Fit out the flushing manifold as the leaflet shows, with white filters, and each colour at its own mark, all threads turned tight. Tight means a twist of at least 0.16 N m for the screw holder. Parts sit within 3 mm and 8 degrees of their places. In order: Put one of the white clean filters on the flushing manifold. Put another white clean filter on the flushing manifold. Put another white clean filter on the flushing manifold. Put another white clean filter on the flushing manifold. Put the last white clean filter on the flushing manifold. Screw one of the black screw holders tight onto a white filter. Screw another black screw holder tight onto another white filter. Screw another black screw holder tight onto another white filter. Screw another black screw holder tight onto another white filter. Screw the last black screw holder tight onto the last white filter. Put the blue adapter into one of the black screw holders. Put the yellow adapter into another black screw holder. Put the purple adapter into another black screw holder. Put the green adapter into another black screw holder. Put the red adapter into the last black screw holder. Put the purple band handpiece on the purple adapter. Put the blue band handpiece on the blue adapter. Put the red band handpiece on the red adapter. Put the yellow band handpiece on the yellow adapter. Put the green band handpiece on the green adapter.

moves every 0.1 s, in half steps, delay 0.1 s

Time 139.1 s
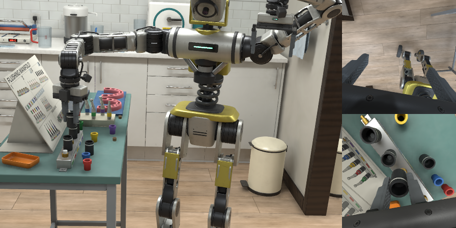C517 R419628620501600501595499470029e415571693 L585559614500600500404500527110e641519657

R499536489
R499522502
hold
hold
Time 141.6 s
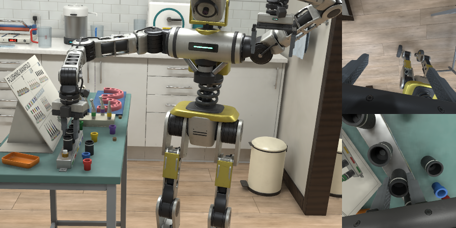C517 R419640616500600500598500479029e418576688 L585559614500600500404500527110e641519657

R500504500500598500500
R500504500500616500500
R500504500500616500500
R500504500500618500500e500496497
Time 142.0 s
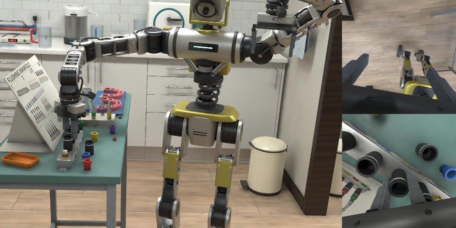C517 R419640616500600500571500430029e418576688 L585559614500600500404500527110e641519657

R500504500500618500500
R500504500500618500500
R500504500500618500500
R500504500500618500500
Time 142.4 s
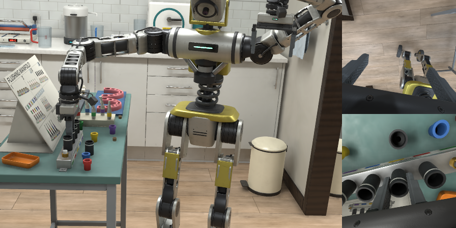C517 R419640616500600500492500400029e418576688 L585559614500600500404500527110e641519657

R500504500500618500500
R500504500500618500500
R500504500500618500500
R500504500500618500500
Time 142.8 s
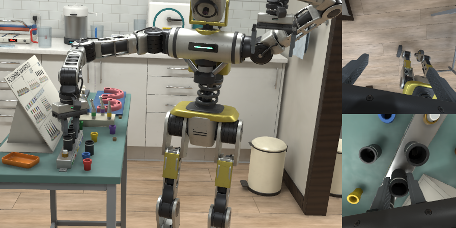C517 R419640616500600500418500442029e418577688 L585559614500600500404500527110e641519657

R500504500500618500500
R500502500500618500500
R500502500500618500500e500496497
R500502500500618500500
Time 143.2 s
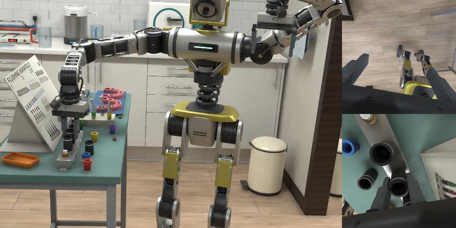C517 R419640616500600500403500526029e418577688 L585559614500600500404500527110e641519657

R500502500500618500500
R500502500500618500500
R500502500500616500500
R500502500500616500500
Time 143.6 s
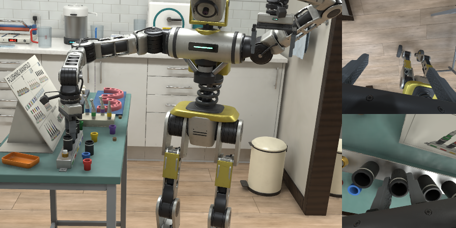C517 R419640616500600500459500591029e418577688 L585559614500600500404500527110e641519657

R500502500500618500500
R500502500500618500500
R500502500500616500500
R500502500500616500500e500498500
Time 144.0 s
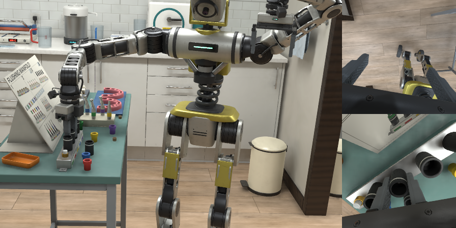C517 R419640616500600500544500590029e418578688 L585559614500600500404500527110e641519657

R500502500500608500500
R500502500500568500500
R500502500500526500500
hold
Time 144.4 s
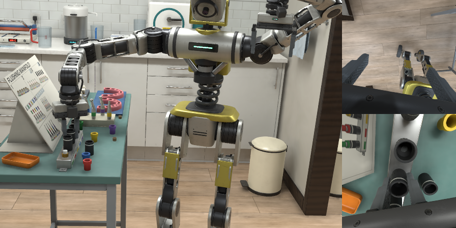C517 R419641616500600500592500539029e418578688 L585559614500600500404500527110e641519657

hold
R500502500500498500510
R500502500500498500509
hold
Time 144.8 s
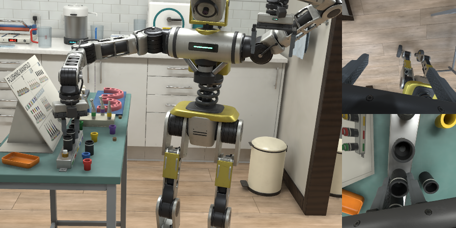C517 R419641616500600500593500536029e418578688 L585559614500600500404500527110e641519657

hold
R500498500500492500500
R500498500500450500500
R500500500500406500500
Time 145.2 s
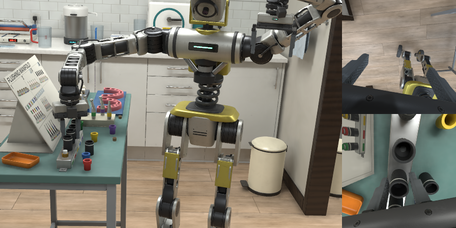C517 R419641616500600500592500539038e418578688 L585559614500600500404500527110e641519657

R500500500500386500500
R500500500500382500500
R500500500500380500500
R500500500500380500500
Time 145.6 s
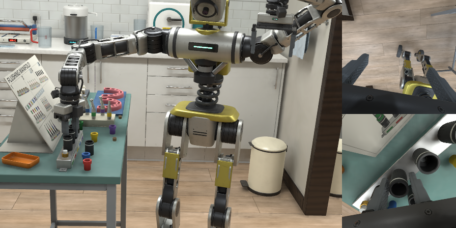C517 R419641616500600500538500593038e418578688 L585559614500600500404500527110e641519657

R500500500500380500500
R500500500500380500500
R500500500500380500500e498488499
R500500500500382500500
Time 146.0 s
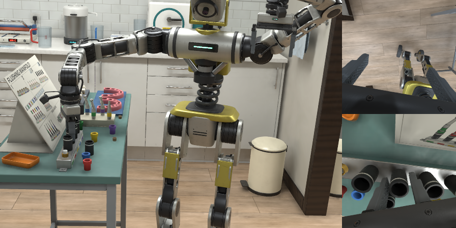C517 R419641616500600500451500587038e418578688 L585559614500600500404500527110e641519657

R498500499500382500500
R500500500500380500500
R500500500500380500500
R500500500500382500500
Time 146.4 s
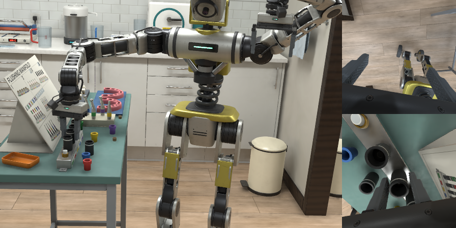C517 R419641616500600500401500516038e418577688 L585559614500600500404500527110e641519657

R500500500500382500500
R500500500500380500500
R500500500500380500500
R500500500500380500500
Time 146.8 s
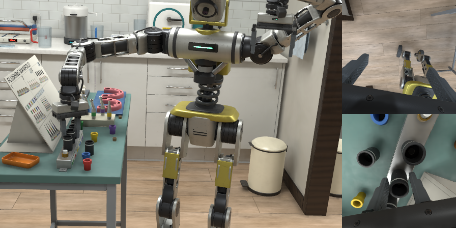C517 R419641616500600500426500433038e418577688 L585559614500600500404500527110e641519657

R500500500500382500500
R500500500500382500500
R500500500500380500500
R500500500500388500462
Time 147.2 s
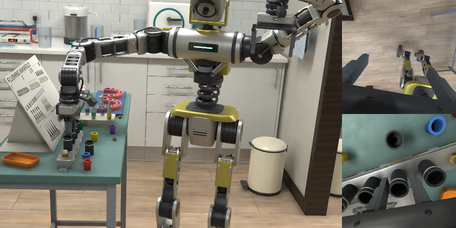C517 R419641616500600499506499400038e418577688 L585559614500600500404500527110e641519657

R500500500500430500500
hold
hold
R500500500500508500500
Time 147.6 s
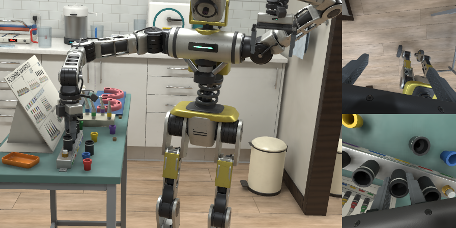C517 R419641616500600499556499417029e418576688 L585559614500600500404500527110e641519657

R500500500500550500500e500494497
R500500500500594500500
R500500500501616498500
R500500500501618498500
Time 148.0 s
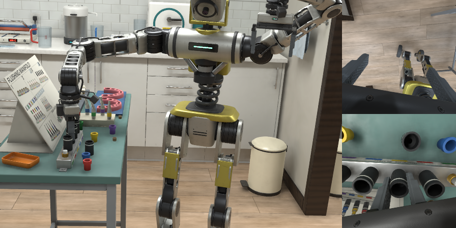C517 R419641616500600500523500403029e418576688 L585559614500600500404500527110e641519657

R500500500500618500500
R500500500500620500500
R500500500501620498500
R500500500500620500500
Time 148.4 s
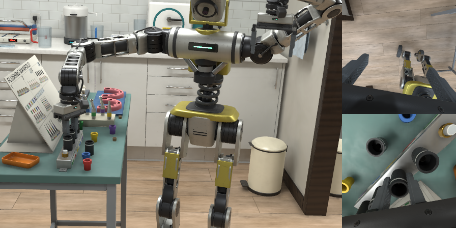C517 R419641616500600500439500421029e418577688 L585559614500600500404500527110e641519657

R500500500500620500500e500496500
R500500500498620499500
R500500500498620499500
R500500500500618500500
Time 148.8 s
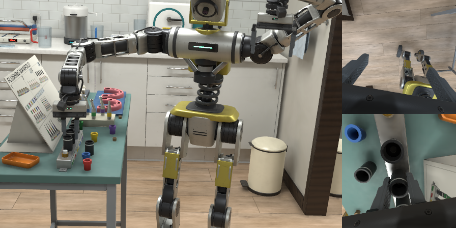C517 R419641616500600500400500499029e418577688 L585559614500600500404500527110e641519657

R500500500500618500500
R500500500498620499500
R500500500500620500500
R500500500500620500500
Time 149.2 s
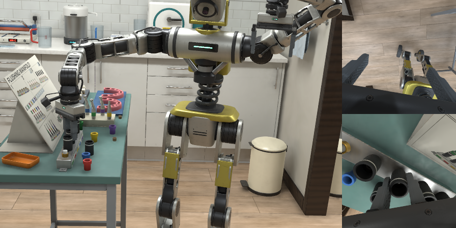C517 R419641616500600500437500577029e418578688 L585559614500600500404500527110e641519657

R500500500500620500500e499496504
R500500500500618500500
R500500500500618500500
R500498500500620500500
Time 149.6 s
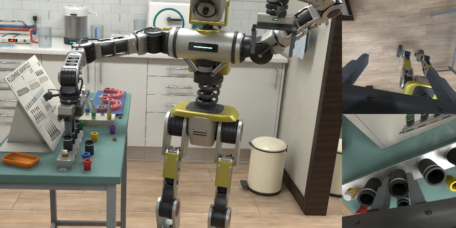C517 R419641616500600500521500598029e418578688 L585559614500600500404500527110e641519657

R500498500500620500500
R500498500500612500500
R500498500500570500500
hold
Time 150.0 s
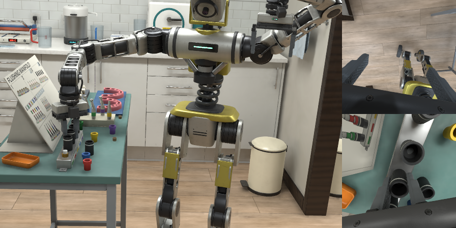C517 R419641616500600500588500547029e418579688 L585559614500600500404500527110e641519657

R500498500500504500500
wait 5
R500496500
hold
hold
R500496500500500500510
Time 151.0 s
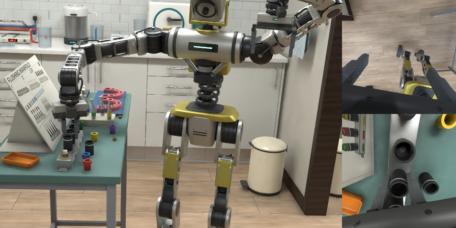C517 R419641616500600500593500537029e418579688 L585559614500600500404500527110e641519657

hold
hold
R500502500
R500502500500474500500
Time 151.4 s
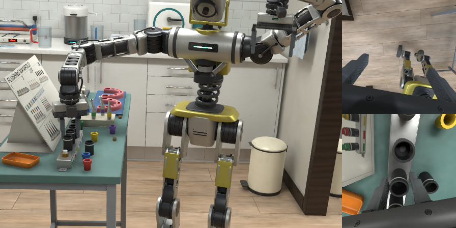C517 R419640616500600500593500537039e418579688 L585559614500600500404500527110e641519657

R500502500500426500500
R500500500500392500500
R500500500500382500500
R500500500500382500500e499490502
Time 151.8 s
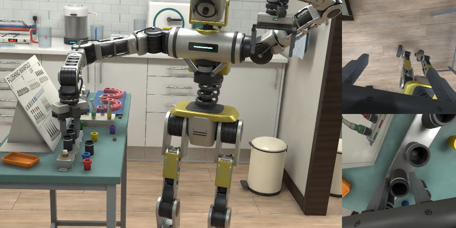C517 R419640616500600500566500575039e418579688 L585559614500600500404500527110e641519657

R500500500500382500500
R500500500500382500500
R500500500500380500500
R500500500500380500500
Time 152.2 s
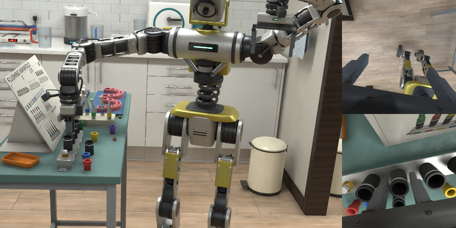C517 R419640616500600500483500599039e418577688 L585559614500600500404500527110e641519657

R500500500500382500500
R500500500500382500500
R500500500498380499500
R500500500498380499500
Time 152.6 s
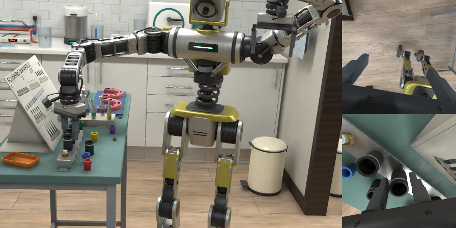C517 R419641616500600501413500549039e418577688 L585559614500600500404500527110e641519657

R500500500500382500500
R500500500499382502500
R500500500500382500500e499492504
R500500500500382500500
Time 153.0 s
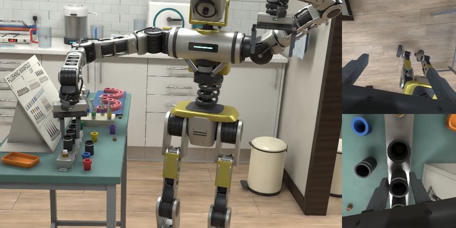C517 R419641616500600500407500462039e418577688 L585559614500600500404500527110e641519657

R500500500500382500500
R500500500500380500500
R500500500500380500500
R500500500500382500500
